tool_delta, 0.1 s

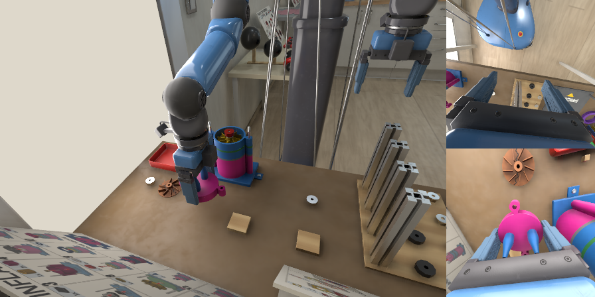R -86 396 389, 0 100 -1, 36 1 93, 83. L 360 247 523, 0 100 0, 93 0 -36, 94. Base. Camera 462, -5 60 80, 100 8 0

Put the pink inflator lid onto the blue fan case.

R498511449500500500496 L500500500 B500500500
